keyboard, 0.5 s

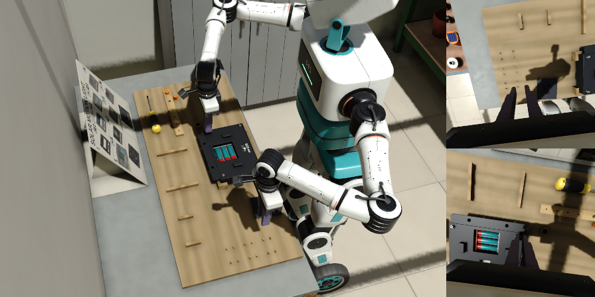R -48 1365 1252, 0 100 -1, -28 1 96, 8. L 127 1327 855, 0 100 0, -28 0 96, 23. Base. Camera 2312, 0 76 65, 100 0 0

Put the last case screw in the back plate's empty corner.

R> f10 x1
